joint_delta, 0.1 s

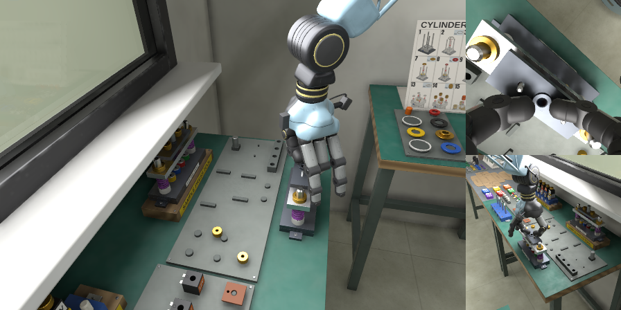R joints 38 56 48 104 -58 48 -96, 723 -41 109, 2 -1 -100, -73 69 -2, 14, tips 0 -21 158, 30 94 177, 0 16 161, -30 95 176. Torso joints 568. Camera 611 511 561, 37 -71 -60, -90 -42 -7

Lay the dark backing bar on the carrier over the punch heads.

R498490509506507506496501t500499500i500500500m500501500r500500500
